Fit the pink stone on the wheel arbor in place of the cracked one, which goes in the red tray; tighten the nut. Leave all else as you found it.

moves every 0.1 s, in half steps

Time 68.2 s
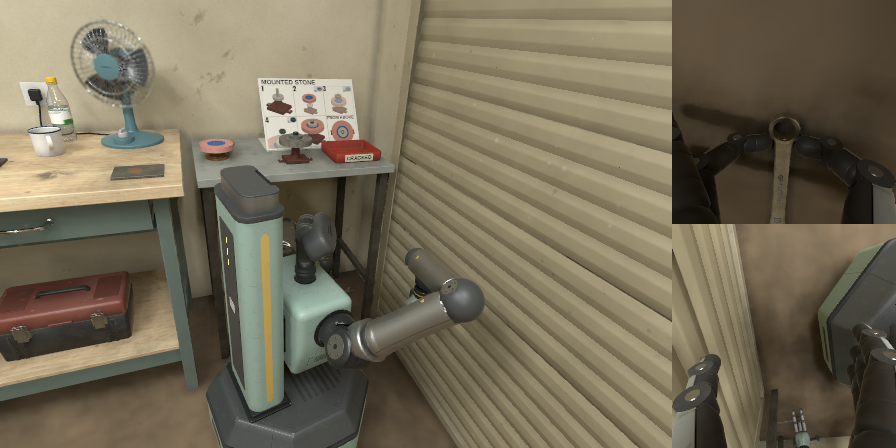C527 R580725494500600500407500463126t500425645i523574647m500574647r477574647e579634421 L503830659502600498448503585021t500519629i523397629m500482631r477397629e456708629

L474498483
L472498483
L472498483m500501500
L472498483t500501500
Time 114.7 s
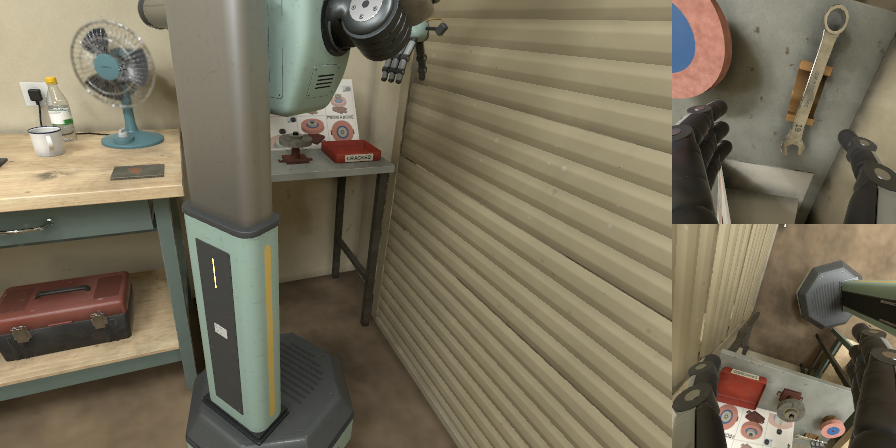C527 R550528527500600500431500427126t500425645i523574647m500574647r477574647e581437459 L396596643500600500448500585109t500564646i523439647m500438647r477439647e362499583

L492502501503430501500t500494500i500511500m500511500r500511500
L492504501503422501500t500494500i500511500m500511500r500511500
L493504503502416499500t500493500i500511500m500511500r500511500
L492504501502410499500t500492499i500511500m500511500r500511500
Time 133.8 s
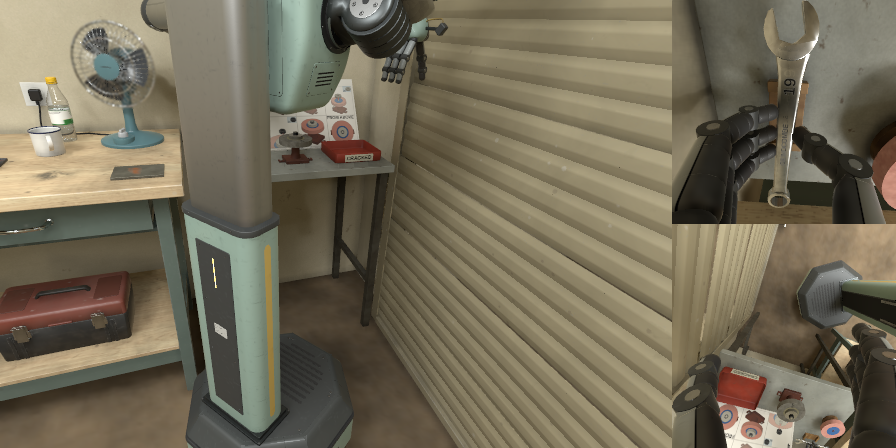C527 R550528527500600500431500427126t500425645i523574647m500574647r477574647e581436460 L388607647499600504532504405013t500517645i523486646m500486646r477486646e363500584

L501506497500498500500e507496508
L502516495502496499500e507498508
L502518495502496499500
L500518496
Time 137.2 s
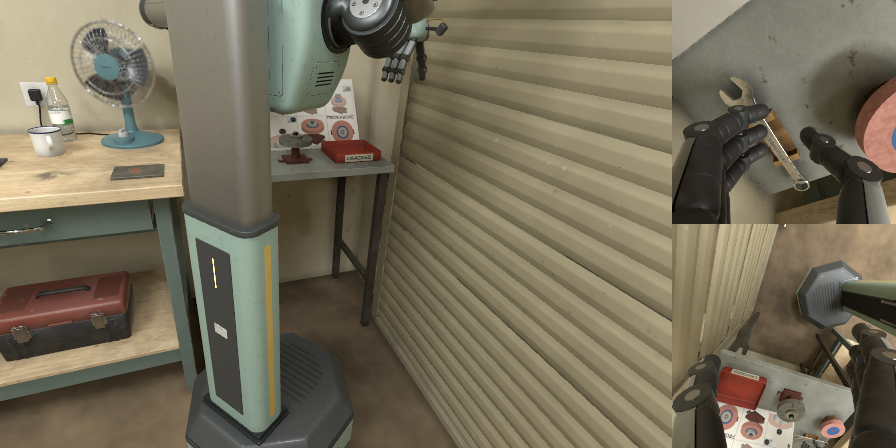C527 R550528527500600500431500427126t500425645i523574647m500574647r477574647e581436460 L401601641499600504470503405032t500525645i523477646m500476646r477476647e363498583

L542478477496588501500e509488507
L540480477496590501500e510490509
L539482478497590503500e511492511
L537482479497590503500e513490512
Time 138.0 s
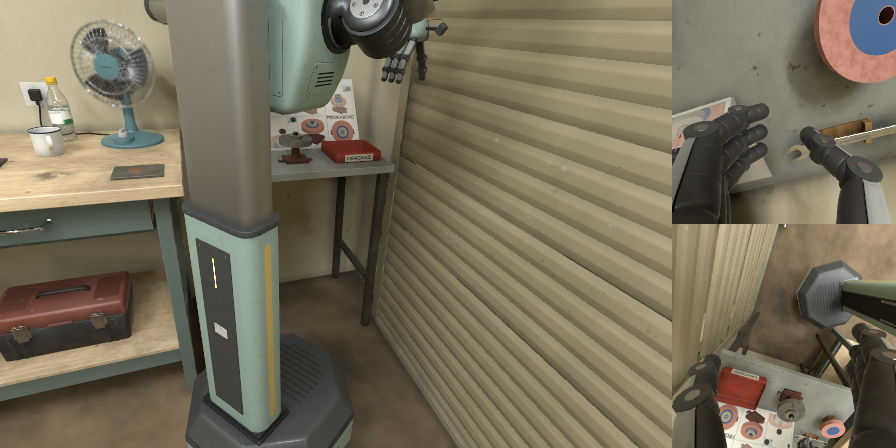C527 R550528527500600500431500427126t500425645i523574647m500574647r477574647e581436460 L416594632499600503400499502032t500525645i523477646m500476646r477476647e366495586

L533484480497590503500
L534486482498588501500e518486512
L534486482498588501500e518484512
L534484482498590501500e516490513
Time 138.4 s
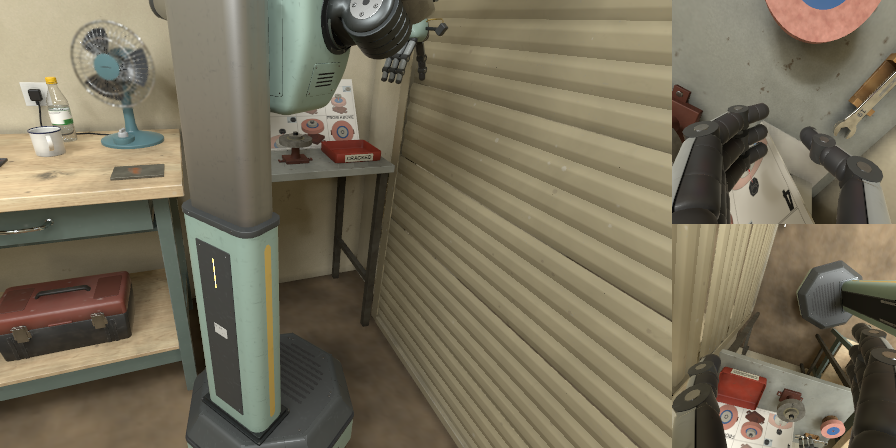C527 R550528527500600500431500427126t500425645i523574647m500574647r477574647e581436460 L425591628499600502429498571032t500525645i523477646m500476646r477476647e369493588

L533484480498590501500e518490512
L533486480498590501500e520486513
L533486480498590501500e518488512
L535484479498590501500e520486513
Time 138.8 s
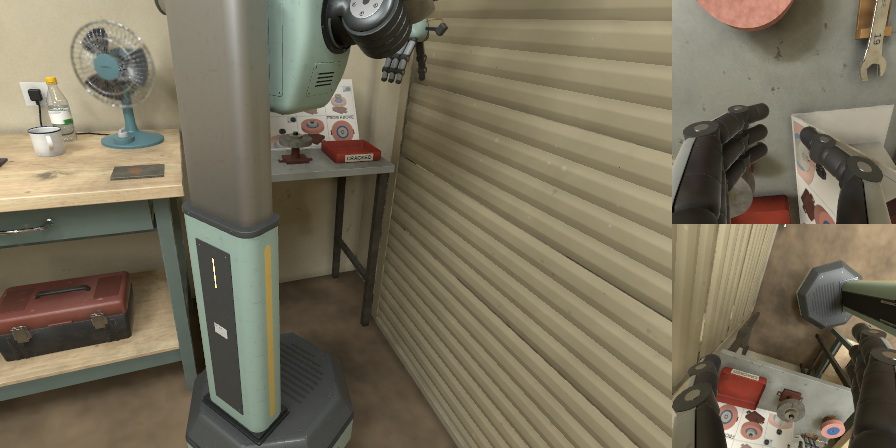C527 R550528527500600500431500427126t500425645i523574647m500574647r477574647e581436460 L432588624499600502490498599032t500525645i523477646m500476646r477476647e372490591

L535486479498590501500
L534486482498590501500
L535486479498592501500
L535486479498590501500e525486514
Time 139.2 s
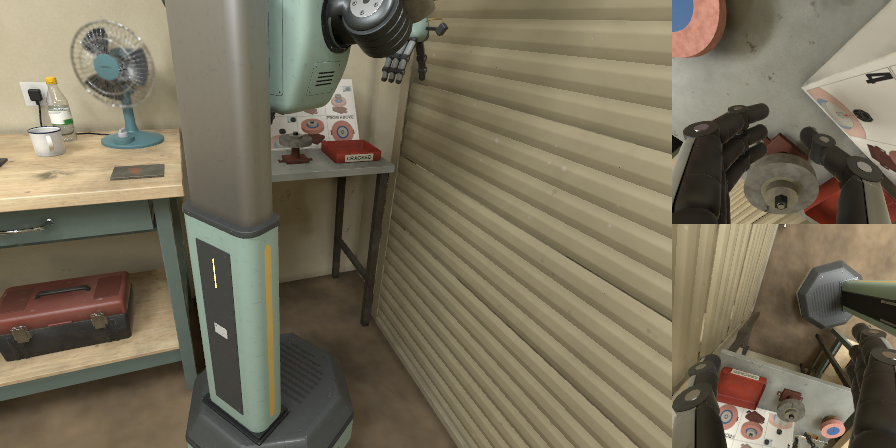C527 R550528527500600500431500427126t500425645i523574647m500574647r477574647e581436460 L440586621499600501556499583032t500525645i523477646m500476646r477476647e377488593

L535486479498588501500e529482514
L537486479500590500500e531480513
L537486479500590500500
L539486478498590501500
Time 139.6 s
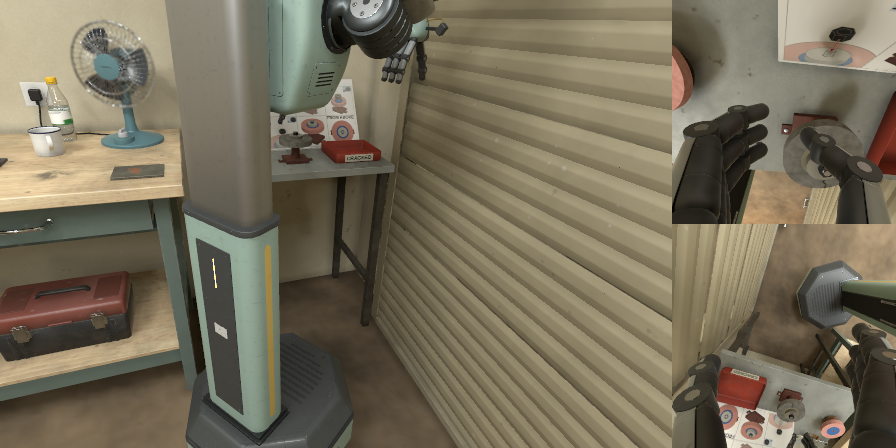C527 R551528527500600500431500427126t500425645i523574647m500574647r477574647e581436460 L447583616500600502596500529032t500525645i523477646m500476646r477476647e382484596

L540486477498588501500
L542488477497586499500e538480513
L542488477497584499500
L540488477500576500500
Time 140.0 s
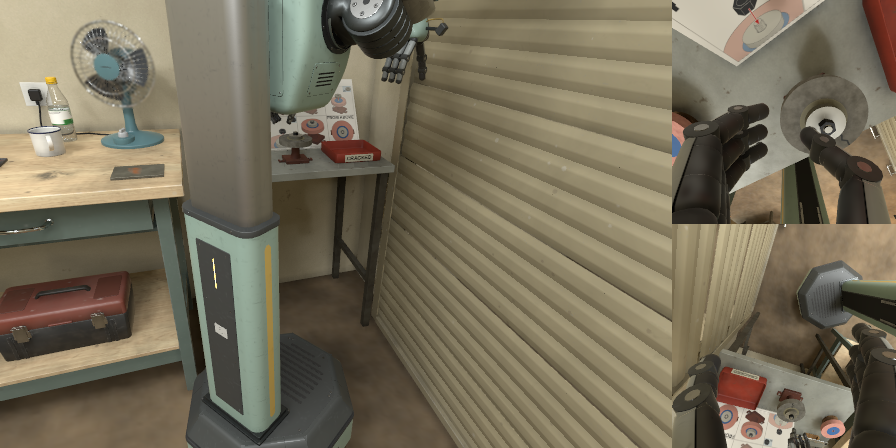C527 R551528527500600500431500427126t500425645i523574647m500574647r477574647e581436460 L457581612500600500593500464032t500525645i523477646m500476646r477476647e390480599

L539488478500568500500
L537492479499560498500
L533496480499550498500
L529498482500540500500
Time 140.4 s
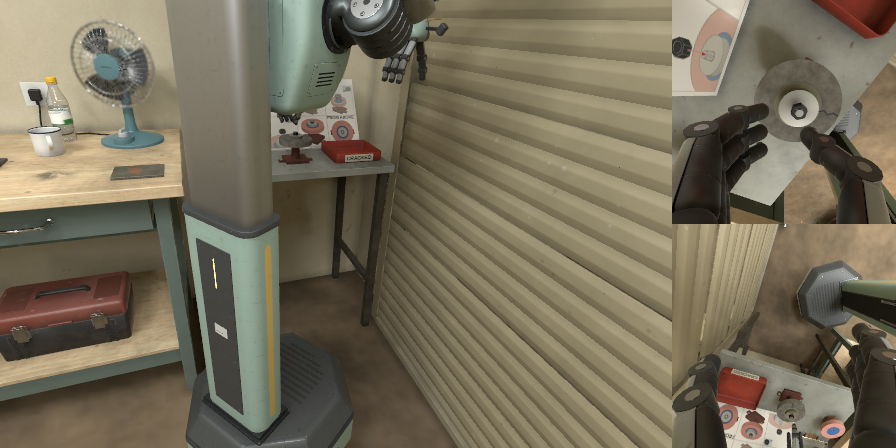C527 R551528527500600500431500427126t500425645i523574647m500574647r477574647e581436460 L465579608501600501568500426032t500525645i523477646m500476646r477476647e397478601

L526500485500532500500e537488507
L517506489498520501500
L508510493500510500500
L502508495500504500500
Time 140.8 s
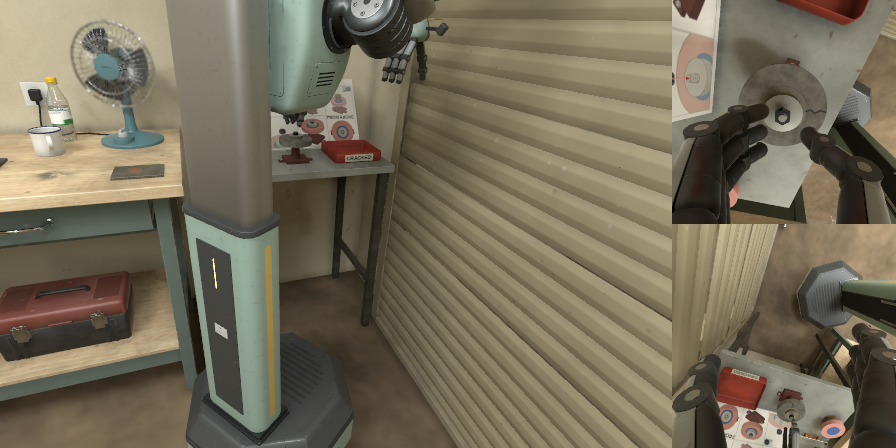C527 R551528527500600500431500427126t500425645i523574647m500574647r477574647e581436460 L469581605500600500554500416032t500525645i523477646m500476646r477476647e402477602

hold
hold
L499498498
L499500498t500498500i500501500m500501500r500502500
L498512501499498498500t500499500i500500501r500500501
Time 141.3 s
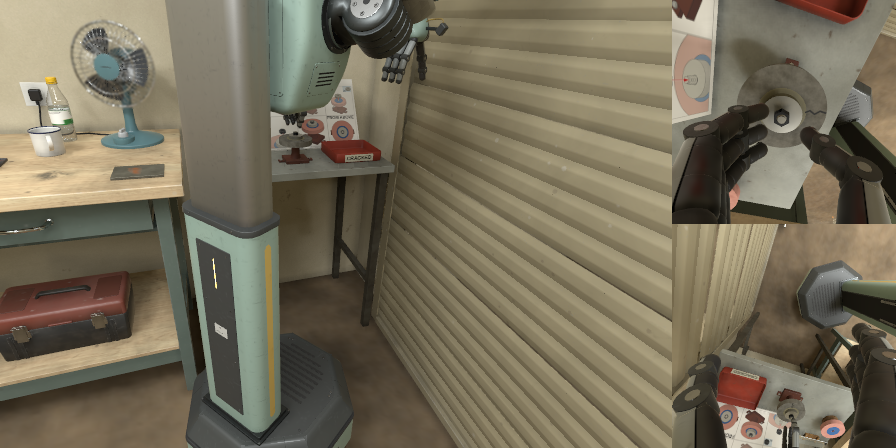C527 R551528527500600500431500427126t500425645i523574647m500574647r477574647e581436460 L469581605500600500554500416032t500525645i523477646m500476646r477476647e403477602

L496524501502494499500t500494499i500502500m500502500r500503500
L496528501502494499500t500499500i500501500m500500501r500501500
L498526501500496500500
L498522501t500494498i500504499m500503499r500505499
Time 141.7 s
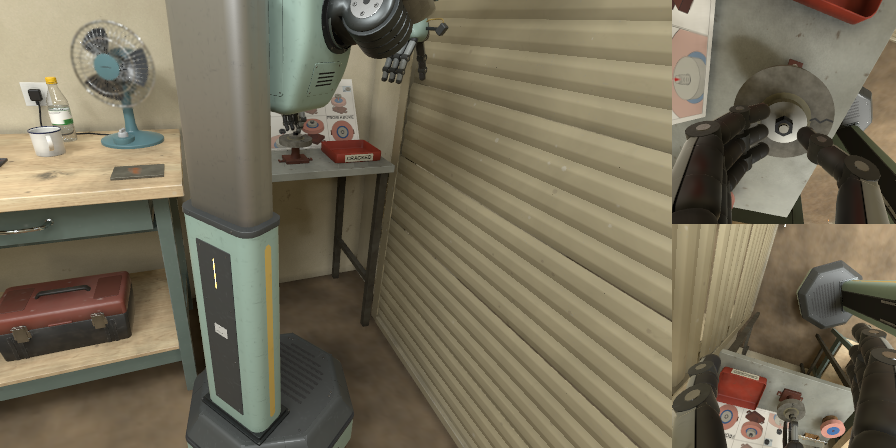C527 R551528527500600500431500427126t500425645i523574647m500574647r477574647e581436460 L468587606500600500557500418029t500523645i523478647m500476647r477478647e403480603

L499516498t500499500i500501500m500502500r500502500
L500508496502498499500t500496500i500504500m500505500r500505500
Lt500497501i500504500m500504500r500505500
L499500498499498498500m500505500r500505500
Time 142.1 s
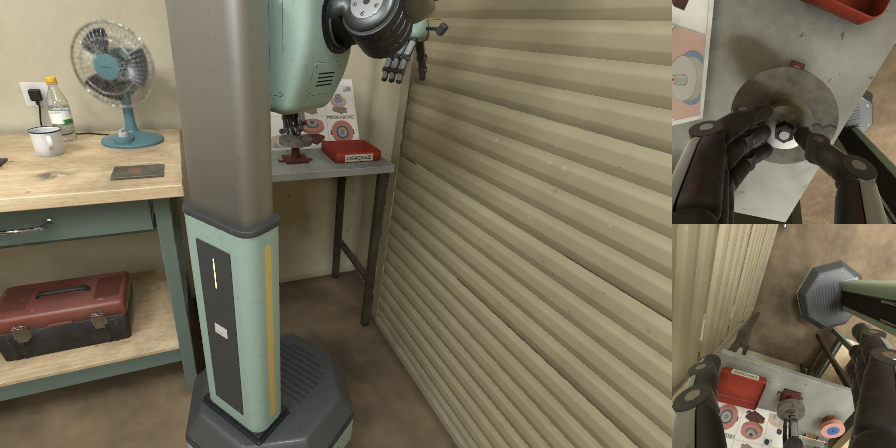C527 R551528527500600500431500427126t500425645i523574647m500574647r477574647e581436460 L468589606500600501558500418023t500519644i523480646m500479647r477482647e404482603

Lt500496500i500504500m500505500r500500499
L499502498500500500500t500496500i500504500m500505500r500500499
Lt500494498i500502499m500502499r500505498
L499502498500492500500t500486494i500505498m500506497r500510497
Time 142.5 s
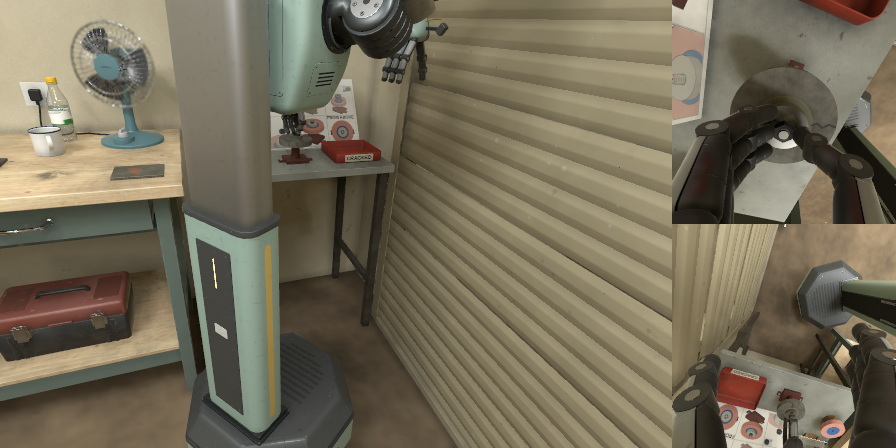C527 R551528527500600500431500427126t500425645i523574647m500574647r477574647e581436460 L469589606501600500558500419017t500517645i523486646m500483647r477483646e403482603

L497500499500452500500t500479490i500508497m500510496r500513496
L498498501503410501500t500483491r500509497
L498498501503390501500t500486494i500503499r500504499e505508502
L496498500503384501500t500489495
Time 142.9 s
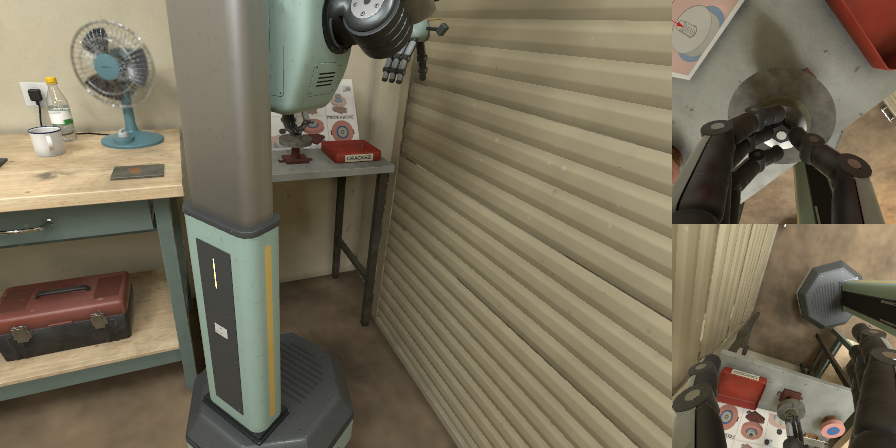C527 R551528527500600500431500427126t500425645i523574647m500574647r477574647e581436460 L469589606500600501592500462014t500514643i523492643m500482646r477494643e403484603

L496500500500384500500t500489496r500499501
L496500500500384500500t500490497i500499501
L495500498500386500500e503510501
L495500498502384499500t500491497i500499501
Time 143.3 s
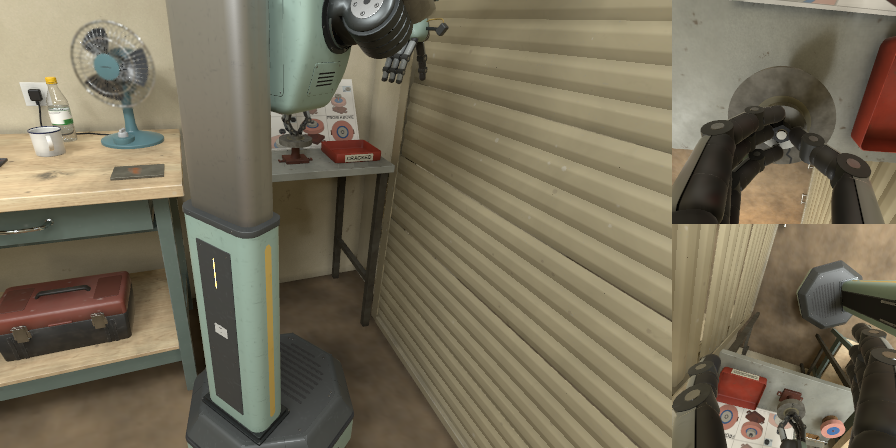C527 R551528527500600500431500427126t500425645i523574647m500574647r477574647e581436460 L469589606500600500589500545014t500514644i523491644m500483646r477493644e402486604

L496500495503384501500t500492497i500499500m500510497r500499501
L496500495501386502500t500493497i500498500m500508498r500498501
L496502495500384500500t500494498r500498501e503510501
L498500494500386500500t500494498i500498501r500498501
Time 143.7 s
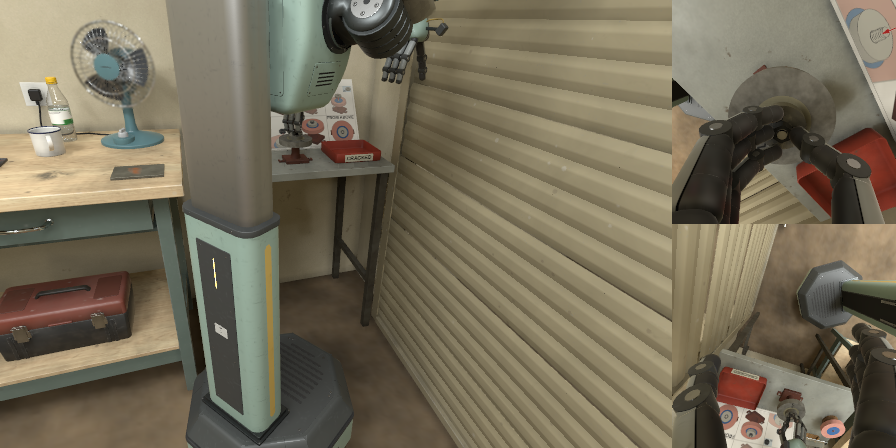C527 R551528527500600500431500427126t500425645i523574647m500574647r477574647e581436460 L468589606499600501522500597015t500515644i523490644m500483646r477492644e401489604

L499500496500386500500t500495498i500498501m500507498r500498501
L500502496500384500500
L500500496502388499500e498508501
L500500496502388499500e504498500
